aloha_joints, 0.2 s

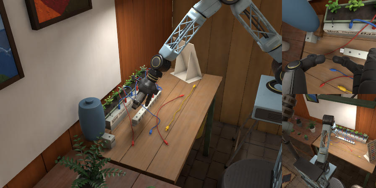R joints -12 37 13 107 45 10 62, 756 346 947, 36 40 -84, 17 -92 -37, 19, tips 0 -22 158, 30 122 160, 0 20 160, -30 122 159. Torso joints 509. Base. Camera 168 1403 1750, 40 -76 -51, -90 -44 -3
[-0.201, 0.649, 0.226, 1.869, 0.783, 0.173, 1.077, 0.13, 0.000, -0.022, 0.158, 0.030, 0.122, 0.160, 0.000, 0.020, 0.160, -0.030, 0.122, 0.159, 0.509, 0.000, 0.000, 0.000]

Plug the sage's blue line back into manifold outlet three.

[-0.368, 0.647, 0.043, 1.851, 0.748, 0.236, 1.248, 0.13, 0.000, -0.022, 0.158, 0.030, 0.125, 0.157, 0.000, 0.021, 0.160, -0.030, 0.126, 0.156, 0.509, 0.000, 0.000, 0.001]
